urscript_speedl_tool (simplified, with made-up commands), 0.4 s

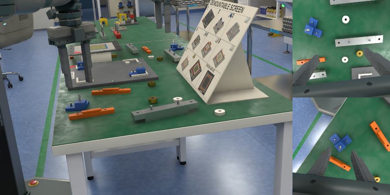R -221 296 1034, 1 100 0, 77 -1 64, 55. L 60 254 1669, 0 100 0, 24 0 -97, 128. Base. Camera 385, -2 33 94, 100 7 0

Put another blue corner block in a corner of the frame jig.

right: speedl(in_tool([-0.001, -0.001, 0.004, 0.00, -0.01, -0.01]), a=5)
right: rq_move(145)
left: speedl(in_tool([0.001, 0.000, 0.001, 0.00, 0.00, 0.00]), a=5)
left: rq_move(0)
set_base([0.000, 0.000, 0.000])
